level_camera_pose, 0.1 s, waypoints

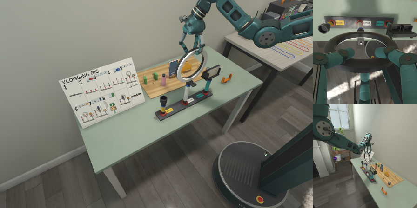R 180 445 741, 12 99 -3, 99 -11 5, 45, tips 0 -31 152, 26 15 153, -27 16 153. Base. Camera 846, 0 76 65, 100 0 0
R545611435512599497599489505045t500500500i500500500m500500500 B500500500

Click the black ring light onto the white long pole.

R545608435510599497599490505044t500498500i501500500m501500499
